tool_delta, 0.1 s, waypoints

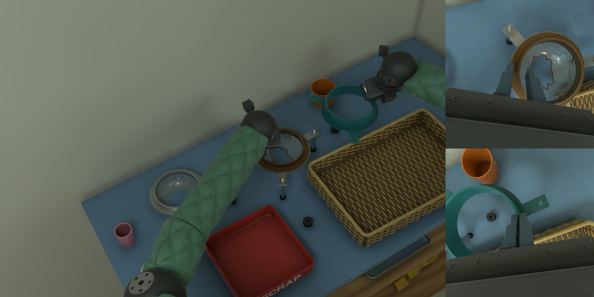R 322 1155 1111, -13 90 42, 96 0 29, 2. L -9 1176 969, -1 89 46, 100 0 4, 22. Camera 1288, -7 77 64, 100 9 0

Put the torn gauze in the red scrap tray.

R500500499499499500498 L500499517500500499500
